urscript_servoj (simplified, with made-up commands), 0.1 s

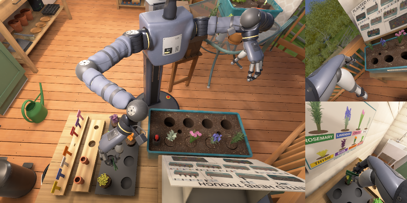R joints 103 58 -95 84 49 -101 119, 615 -505 1094, 34 -13 -93, -9 -99 11, 0, tips 16 40 124, 24 53 125, 7 53 125, -10 43 56, -22 42 51. L joints 111 48 -75 116 82 -98 66, 485 169 1191, 0 0 -100, -100 0 0, 96, tips 15 12 123, 21 -106 124, 4 -106 125, -13 -107 122, -28 -104 102. Torso joints 678. Base. Camera 805 -456 1699, -51 26 -82, 41 91 4
right: servoj([1.8003, 1.0052, -1.6605, 1.4607, 0.8495, -1.7628, 2.0815])
right: rq_move(255)
right: set_thumb([0.016, 0.040, 0.124])
right: set_index([0.024, 0.053, 0.125])
right: set_middle([0.007, 0.053, 0.125])
right: set_ring([-0.010, 0.043, 0.056])
right: set_little([-0.022, 0.042, 0.051])
left: servoj([1.9418, 0.8349, -1.3030, 2.0160, 1.4316, -1.7050, 1.1471])
left: rq_move(0)
left: set_thumb([0.015, 0.012, 0.123])
left: set_index([0.021, -0.106, 0.124])
left: set_middle([0.004, -0.106, 0.125])
left: set_ring([-0.013, -0.107, 0.122])
left: set_little([-0.028, -0.104, 0.102])
set_torso([0.678])
set_base([0.000, 0.000, 0.0000])

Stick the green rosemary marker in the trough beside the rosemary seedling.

right: servoj([1.8899, 0.9851, -1.6776, 1.4792, 0.8784, -1.7858, 2.0238])
right: set_thumb([0.017, 0.052, 0.119])
right: set_index([0.023, 0.048, 0.123])
right: set_middle([0.006, 0.047, 0.123])
right: set_little([-0.021, 0.041, 0.051])
left: servoj([1.9432, 0.8338, -1.3024, 2.0136, 1.4327, -1.7060, 1.1460])
set_torso([0.677])
set_base([0.000, 0.000, 0.0005])
